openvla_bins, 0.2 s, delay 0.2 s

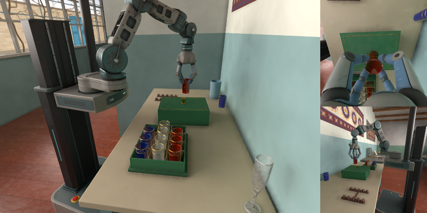R 148 -151 1011, 3 92 39, 59 30 -75, 40, tips 0 -29 157, 30 0 157, 0 30 157, -30 0 157. Base. Camera 481, -2 -92 -39

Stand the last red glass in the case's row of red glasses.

119 140 94 128 128 128 41 128 128 128 128 128 128 128 128 128 128 128 128 128 128 128
